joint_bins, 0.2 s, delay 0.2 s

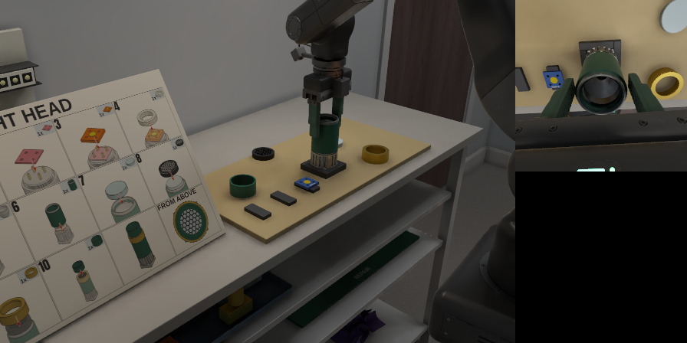R joints 13 44 81 0 56 170, 559 -184 116, -1 0 -100, -5 -100 0, 68. Torso joints 460. Base. Camera -36 760 560, 57 -69 -45, -77 -64 0

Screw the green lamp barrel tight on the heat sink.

128 128 128 128 128 51 158 128 128 128 128
